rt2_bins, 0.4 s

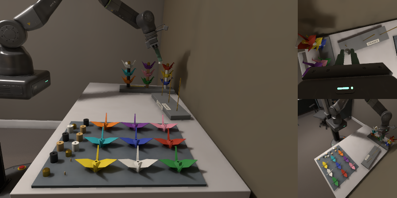R 758 151 241, 42 -4 -91, -11 -99 0, 20. Base. Camera 598 -1026 381, 9 95 -31, 99 -7 7

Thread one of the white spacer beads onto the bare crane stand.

0 145 132 120 128 128 130 255 128 128 128
